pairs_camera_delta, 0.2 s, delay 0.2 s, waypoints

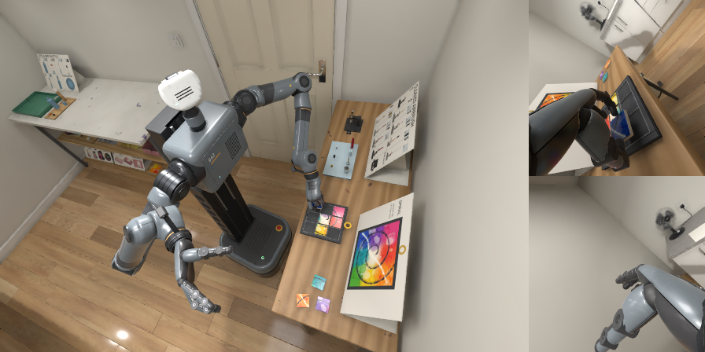R -98 220 559, 96 11 -26, -22 86 -46, 96, tips 17 -13 122, 29 106 123, 6 107 125, -18 107 121. L 250 126 1187, 52 60 61, 21 -78 58, 25, tips 17 -18 108, 27 -75 109, 6 -44 63, -13 -42 57. Base. Camera 1120, -19 -56 -81

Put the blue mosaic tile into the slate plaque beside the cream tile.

R: position x=+0 y=+0 z=+0 | L: position x=-7 y=+8 z=+2 rotation rx=+0.1 ry=+0.0 rz=+0.5 grip=-15 thumb thumb_x=+1 thumb_y=-7 thumb_z=-2 index index_x=-1 index_y=+7 index_z=-2 middle middle_x=+0 middle_y=+0 middle_z=+0 ring ring_x=+0 ring_y=+1 ring_z=+0 | base forward=+0 left=+0 turn_left=+0.0
